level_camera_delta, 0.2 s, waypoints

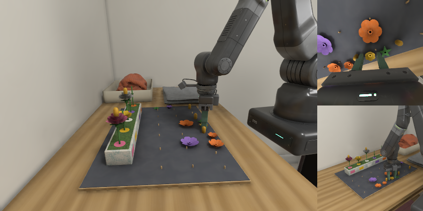R 166 280 593, 0 100 0, 24 0 97, 39. Camera 309, -1 33 95, 100 3 0

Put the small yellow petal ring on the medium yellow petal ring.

R501500500500500500496
